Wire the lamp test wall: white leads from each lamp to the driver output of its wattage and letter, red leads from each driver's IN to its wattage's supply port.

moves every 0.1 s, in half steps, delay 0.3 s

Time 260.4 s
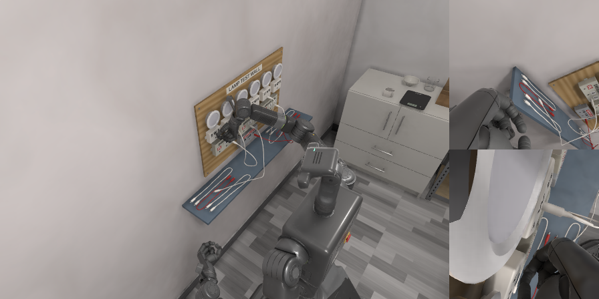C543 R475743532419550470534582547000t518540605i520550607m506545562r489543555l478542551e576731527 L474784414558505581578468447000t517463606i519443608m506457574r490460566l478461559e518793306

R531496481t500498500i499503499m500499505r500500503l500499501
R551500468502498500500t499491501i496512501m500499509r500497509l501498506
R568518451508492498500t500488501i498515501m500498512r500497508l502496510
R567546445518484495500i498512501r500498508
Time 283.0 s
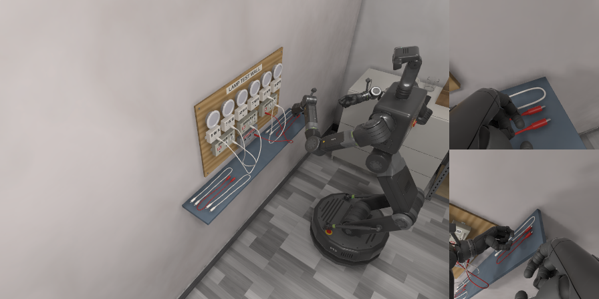C543 R673786655430506429434533567009t518530607i518564608m507543574r490541566l478539560e786794628 L609806660536590525578486439009t517470607i518436608m506457574r490460566l478461559e608786558

L508512510t499512500i498487499
L508512508t498515505i498484505
L508510508t497515512i498484514
L510512508t498514515i499489515
L508512510
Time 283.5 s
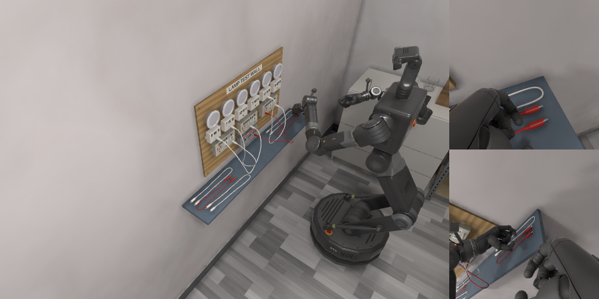C543 R673786655430506429434533567009t518530607i518564608m507543574r490541566l478539560e786794628 L610807662536590525578486439020t517477607i517429608m506457574r490460566l478461559e609786559

L506516508t500504504i500498502
L504522504i500499500
L504528500502500498500
L508520490
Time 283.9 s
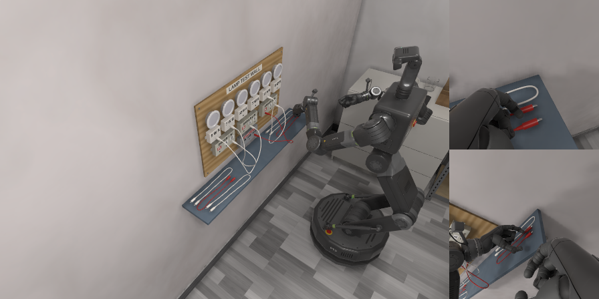C543 R673786655430506429434533567009t518530607i518564608m507543574r490541566l478539560e786794628 L612810664536590525578486439046t514495622i515412624m506457574r490460566l478461559e611787560

L517510483
L525506477
L525506479498500500500
L508506490500500502500i500504501
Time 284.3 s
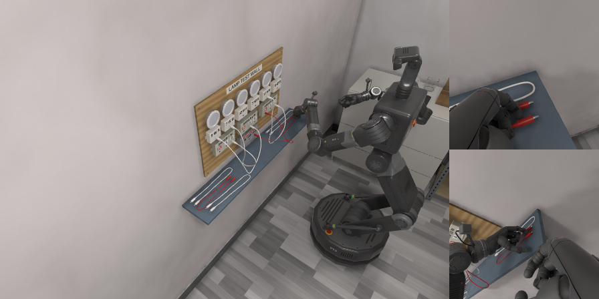C543 R673786655430506429434533567009t518530607i518564608m507543574r490541566l478539560e786794628 L613814664536589526578486439047t515495623i515410623m506457574r490460566l478461559e612789560

L490508506504500506500
L477510515506500508500i500505501
L475510517506500508500e494494502
L479508511i499497500
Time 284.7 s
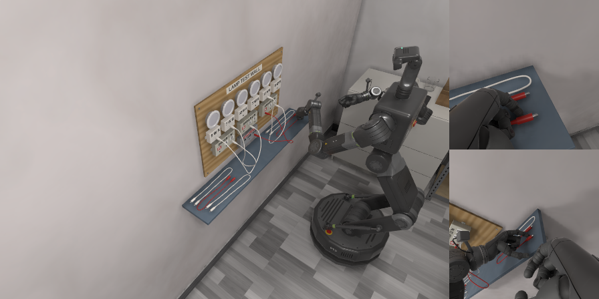C543 R673786655430506429434533567009t518530607i518564608m507543574r490541566l478539560e786794628 L617814661535590527578488439048t515496623i515408623m506457574r490460566l478461559e613791557

Li499495500
Li498494499
Li498493499
Li498492499
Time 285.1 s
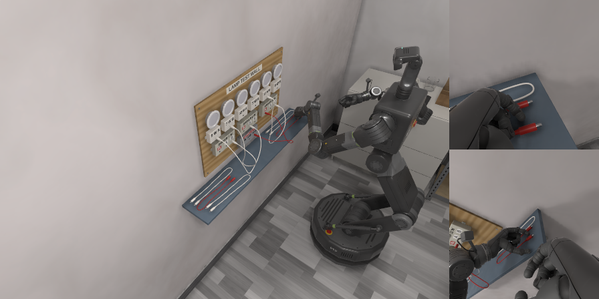C543 R673786655430506429434533568009t518530607i518564608m507543574r490541566l478539560e786794628 L613815664530590531579495439044t515496623i516417624m506457574r490460566l478461559e613790557

L494508502500502500500t501497496i500502492
L492514506502506502500t501491489i501509484
L490516510504510504500t501489485i501511486
L489514512506512506500t501489488i502510492
